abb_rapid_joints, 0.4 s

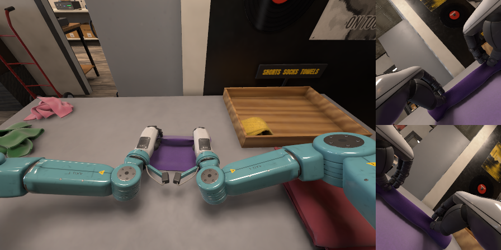R joints 83 22 -108 115 -15 -94 109, 554 -32 868, 68 7 -73, 74 -3 67, 4, tips 15 36 124, 21 54 126, 4 55 126. L joints 79 40 -104 122 -23 -79 107, 560 109 868, 67 -12 -73, -73 2 -68, 3, tips 15 -38 124, 21 -56 126, 4 -55 126. Torso joints 224. Base. Head 0 43. Camera 186 0 1283, 73 0 -68, 0 -100 0
T_ROB_R: MoveAbsJ [83.0,21.5,-108.1,114.7,-15.1,-94.2,109.5], vmax, fine, tool0;
T_ROB_R: g_MoveTo 3.6;
T_ROB_R: Set_thumb [15.2,35.9,124.4];
T_ROB_R: Set_index [21.2,54.4,125.9];
T_ROB_R: Set_middle [4.3,54.7,125.6];
T_ROB_L: MoveAbsJ [79.0,40.4,-104.2,121.9,-22.9,-79.3,106.7], vmax, fine, tool0;
T_ROB_L: g_MoveTo 2.6;
T_ROB_L: Set_thumb [15.4,-37.8,124.2];
T_ROB_L: Set_index [21.0,-55.9,125.5];
T_ROB_L: Set_middle [4.3,-54.9,125.7];
Set_torso [224.1];
Set_base [0.0,0.0,0.0];
Set_head [0.0,42.9];

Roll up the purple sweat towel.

T_ROB_R: MoveAbsJ [80.4,20.7,-110.5,114.7,-20.5,-97.0,110.8], vmax, fine, tool0;
T_ROB_R: g_MoveTo 0.0;
T_ROB_R: Set_thumb [15.2,38.2,124.0];
T_ROB_R: Set_index [21.0,52.2,124.8];
T_ROB_R: Set_middle [4.3,53.6,125.1];
T_ROB_L: MoveAbsJ [76.8,39.9,-107.0,122.1,-29.1,-82.0,108.9], vmax, fine, tool0;
T_ROB_L: g_MoveTo 0.7;
T_ROB_L: Set_thumb [15.5,-39.1,123.7];
T_ROB_L: Set_index [20.8,-54.4,124.8];
T_ROB_L: Set_middle [4.3,-54.5,125.6];
Set_torso [223.2];
